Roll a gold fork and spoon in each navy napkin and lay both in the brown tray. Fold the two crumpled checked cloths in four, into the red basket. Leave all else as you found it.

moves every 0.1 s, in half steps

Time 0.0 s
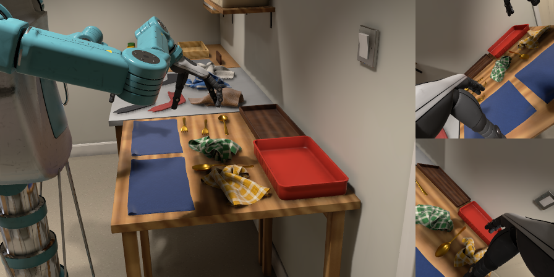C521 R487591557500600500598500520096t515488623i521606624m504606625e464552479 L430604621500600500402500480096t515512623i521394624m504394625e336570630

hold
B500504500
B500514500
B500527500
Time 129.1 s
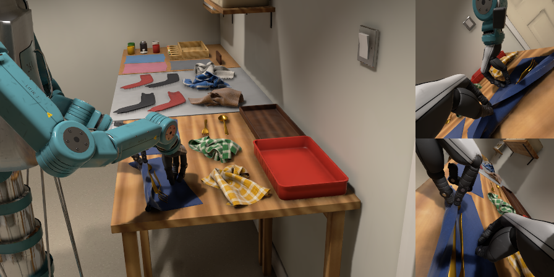C521 R470644550494600503540500592007t515536625i521557625m504558626e425585468 L446635564533594504406534490000t514461625i517448626m506455563e362598619

hold
hold
hold
hold
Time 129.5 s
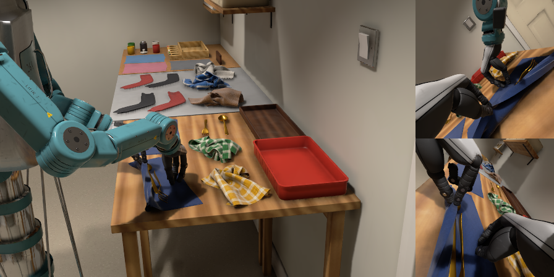C521 R470644550494600503540500592007t515536625i521557625m504558626e425585468 L446635564533594504406534490000t513460625i517449626m506455563e362598619

Rm500502500
hold
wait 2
R500504500
R502504500500502502500m500501501 L496498501500502502500
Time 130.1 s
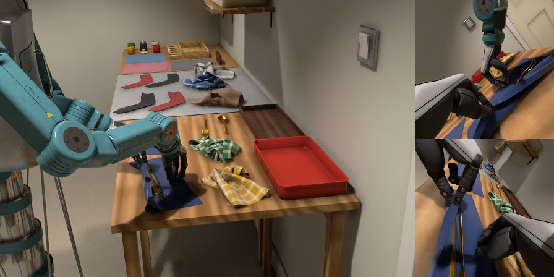C521 R470644550494600502540500592007t515536625i521557625m504558625e425585468 L446635564533594504406534490000t513460625i517449626m506455563e362598619

R504504499500504502500 L491496502499504504500
R506504499500506500500 L491494504499504506500
R508504500500506500500m500502502 L491496502499504506500
R508504500500506500500t499501500 L493496503499504506500
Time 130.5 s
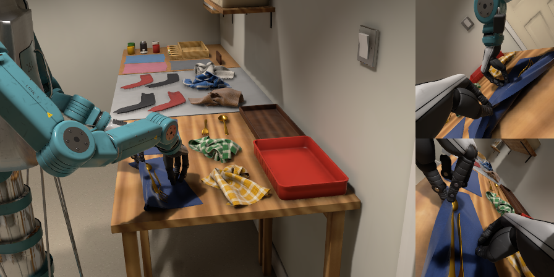C521 R471644551493600503543500590006t516536625i521557625m504557625e425585469 L444634565530595502405530492000t513460625i517449626m506455563e362597621

R508504500500506500500 L493498503499504506500
R508506500500506500500 L493502503499504506500
R508506500m499503502 L494506501501504504500
R508504500498504500500 L496510501501502504500
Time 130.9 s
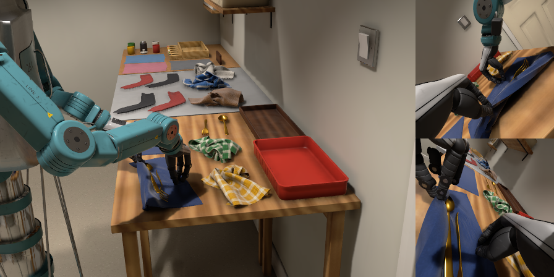C521 R473644551494600504546500589005t515537625i521557625m504556625e425585469 L442634565527596501404527495000t513460625i517449626m506455563e362597623

R508504500498506502500 L498512502499502504500
R508506500500506502500m500504502 L498510502499504504500
R508506500500506500500 L496510501
R508506500500506500500m500505502 L496510501500504502500
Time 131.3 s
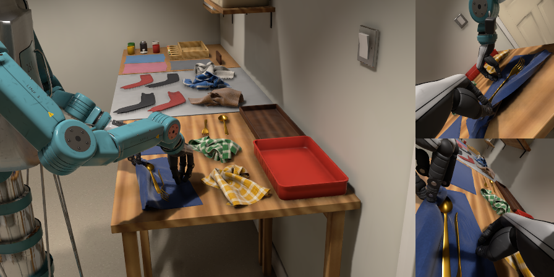C521 R474644551494600504550500587005t515537625i521557625m504556625e425586470 L442636565524597501403524497000t513460625i517449626m506455563e362596623

R508506500500506500500t500499500 L496512501499504504500
R508506500500506500500 L496510501
R508506500498506502500m500505502 L496510501501502504500
R509504498498506502500t501500500 L496510501501504504500
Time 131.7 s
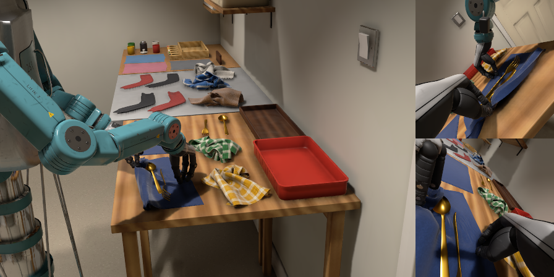C521 R476644552494600504553500585006t515536625i521557625m504556625e425586471 L440638566522598500402522499000t513460625i517449626m506455563e361596624

Rm499506502 L500508502
R502506498500502500500
hold
hold
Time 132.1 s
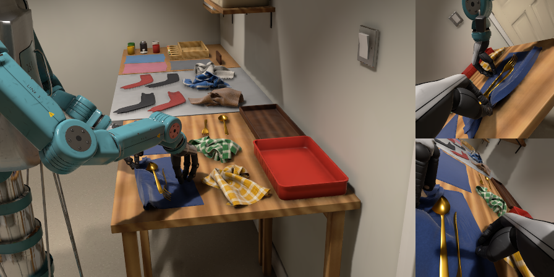C521 R477644552494600504555500584006t515536625i521557625m504558625e425586472 L440639566521598500402521500000t513460625i517449626m506455563e361596625

L500500500
Rt499500500
Rm500504503 L498504502500502502500
L496506501e506496509
L498508502500502502500e506496509
L497508504499504504500e501498506
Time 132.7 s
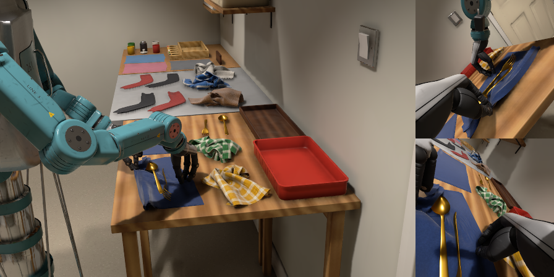C521 R477644552494600504555500584006t515536625i521557625m504557625e425586472 L439640566520598499402520501000t513460625i517449626m506455563e362595626

L495508503e499498506
Rm500505502 L496506501500502502500
L496506501500502502500
Rt501500500 L496506501502502502500
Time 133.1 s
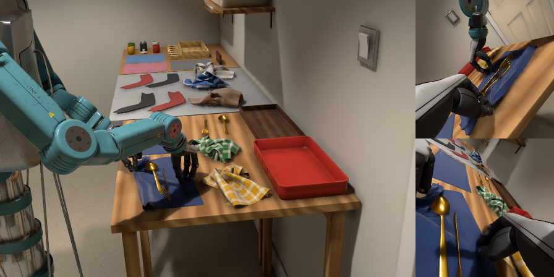C521 R477644552494600504555500584006t515536625i521557625m504557625e425586472 L438642566518598499402518503000t513460625i517449626m506455563e362595627

L498506502502502502500
hold
Rm500505502
hold
Lt504477491i503522490
L500498502t503486494i501513494m500500503
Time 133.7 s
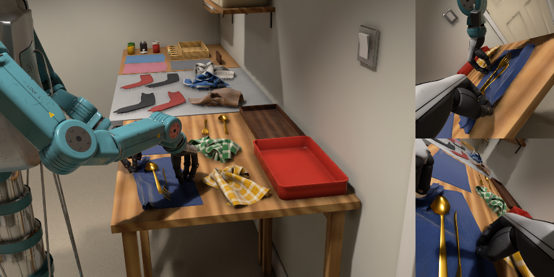C521 R477644552494600504555500584006t515536625i521557625m504557625e425586472 L438643567517599499402517504000t513460625i517449626m506455563e362595627

L500496502t502502498i499496499m500500506
Lt502512499i498484500m500501510
Rm499505503 L498498502t503514500m500501508
L498498502i499486500
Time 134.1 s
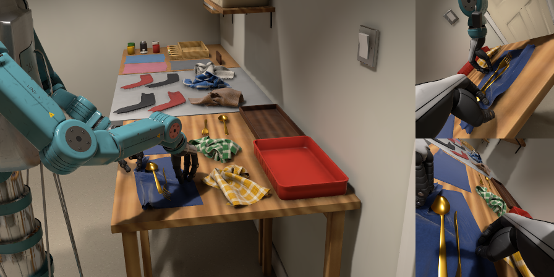C521 R477644552494600504555500584006t515536625i521557625m504557625e425586472 L438642567517599499402517504010t515470624i515435626m506456573e362595628

L500498500t501505500i500496500m500500502
L500498500t500501500
hold
Li500501500
hold
R500504498 L500498500
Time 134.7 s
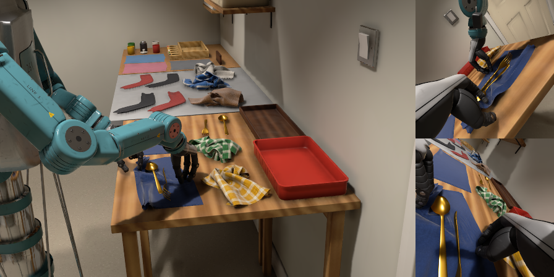C521 R477644552494600504555500584006t515536625i521557625m504557625e425586472 L437641567517599499402517504013t515473624i515433625m506456574e362595628

R501492496498496500500 L500482502500504502500
R501482496498494500500m500505502 L500468502500506502500
R501474496498494498500m500501500 L500462502500508502500
R501472494498492498500m501497498 L497464504501508504500
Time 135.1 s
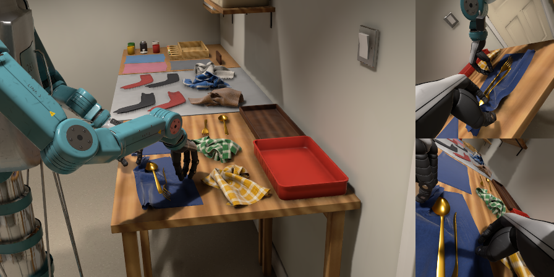C521 R477641551495600503552500585008t515536625i521557625m504562628e426585470 L437636567516599498402516508013t515473624i515433625m506456574e363593630

R503472495498492498500m500496498 L504470509501512504500
R503472496498492498500 L511480515501516504500
R504480491498490498500m500498499 L516490520501522504500
R505486485500486500500 L520496522501524504500
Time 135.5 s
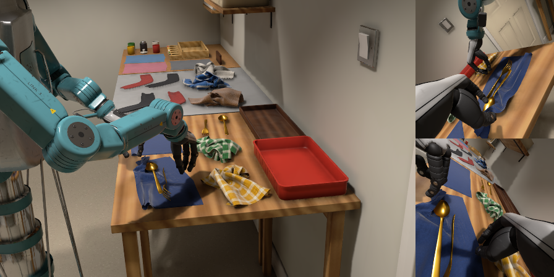C521 R477635550497600502547500588007t515536625i521557625m504558626e428583468 L438631569513599498402513517013t515473624i515433625m506456574e367589636

R506494481500484500500 L523498525501526504500
R508498479500482500500 L523498525501526504500
R507500477500482500500 L523498525501526504500
R507498477500480498500 L521498525503526505500
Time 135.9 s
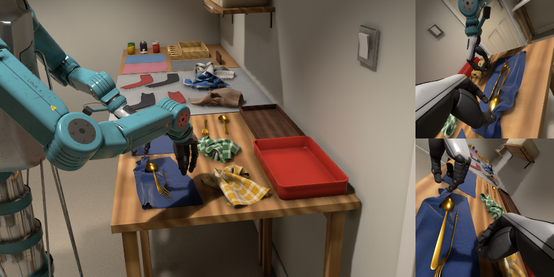C521 R479634546497600501536500593006t515536625i521557625m504558625e430580465 L443631575509600497407510536013t515473624i515433625m506456574e372582644

R507498475500480498500 L521498525503526507500
R507500475498482500500 L521498525501526506500
R507500477498482500500 L523498525501524504500
R507500477500480500500 L521498525501524504500
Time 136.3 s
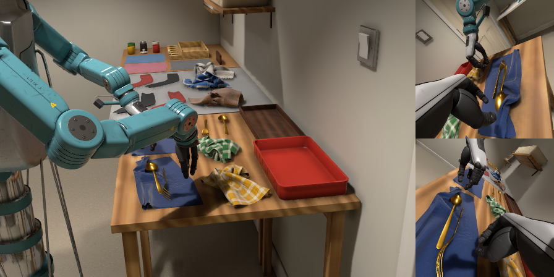C521 R480634540498600500521500598006t515536625i521557625m504558625e432578463 L448630581504600498417505555013t515473624i515433625m506456574e378575649

R509498477500480500500 L522502521501526504500
R509498477500482500500 L521508517502526502500
R507498477500482500500 L522510513502526502500e532474505
R507500477500480498500 L522512513502526502500
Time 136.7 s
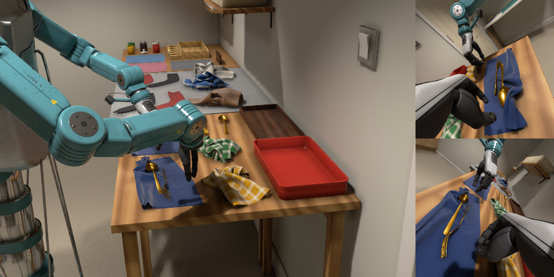C521 R482634535498600500508500600006t515536625i521557625m504558625e434576462 L452631584502600498427503569013t515473624i515433625m506456574e385569651

R507500477500480498500 L522512513502526500500
R507498477500482500500 L520512512500526500500
R507498477498482500500 L520512512502526502500
R507500477498480500500 L520512512502526502500
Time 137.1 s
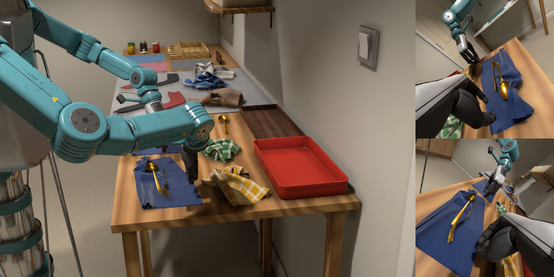C521 R484633530499600500492500600006t515536625i521557625m504558625e435574462 L458634588500600499444501583013t515473624i515433625m506456574e391566650

R507500477500480500500 L522512513502526500500
R506498479500484500500 L520510510502524500500
R504498489500490500500 L511506506500516500500
R503500496
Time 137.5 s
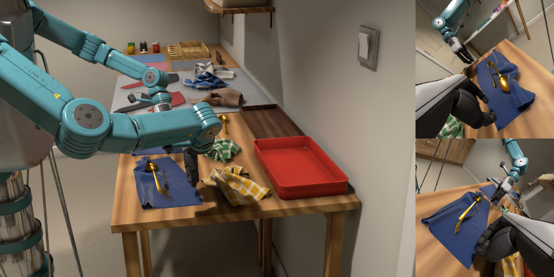C521 R485633526499600500480500598006t515536625i521557625m504558625e437573462 L461636590500600500458500591013t515473624i515433625m506456574e395566646

hold
hold
hold
Rt499494501i500508502m500496497 L500500500
Rt499479503i499525504m501486483
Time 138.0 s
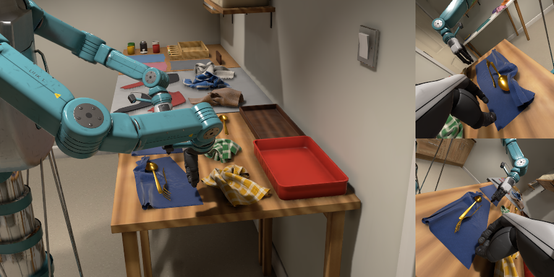C521 R485633526499600500480500598007t515536625i521559626m504557625e437573463 L461636590500600499458500591013t515473624i515433625m506456574e395566646

Rt500465501i497536501m502483464
Rt501461498i496537497m502490460
Rt501470496i495526494m501498468
Rt500481496
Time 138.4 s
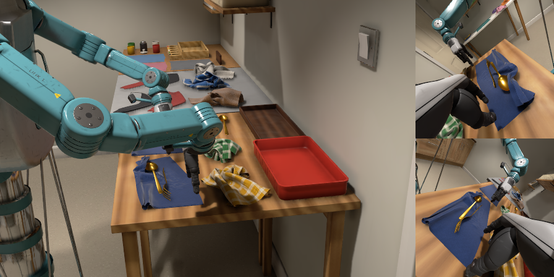C521 R485633526499600500480500598059t515497625i517598626m506542582e437573463 L461636590500600499458500591013t515473624i515433625m506456574e395566646

hold
Rm500501497
Rt500499500
Rm500501498
